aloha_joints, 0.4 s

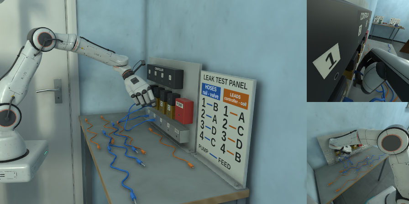R joints -32 23 88 -71 78 115, 710 204 121, 44 10 -89, 24 -97 1, 0, tips 23 56 155, 26 81 157, 9 64 89, -14 61 79, -32 60 72. Torso joints 403. Base. Camera 544 -1131 436, 12 97 -21, 99 -12 2
[-0.556, 0.393, 1.543, -1.239, 1.367, 2.003, 0.00, 0.023, 0.056, 0.155, 0.026, 0.081, 0.157, 0.009, 0.064, 0.089, -0.014, 0.061, 0.079, -0.032, 0.060, 0.072, 0.403, 0.000, 0.000, 0.000]

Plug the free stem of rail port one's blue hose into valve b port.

[-0.556, 0.390, 1.550, -1.242, 1.355, 2.018, 0.00, 0.025, 0.063, 0.151, 0.027, 0.074, 0.153, 0.009, 0.064, 0.089, -0.014, 0.061, 0.079, -0.031, 0.060, 0.072, 0.404, 0.000, 0.000, 0.000]
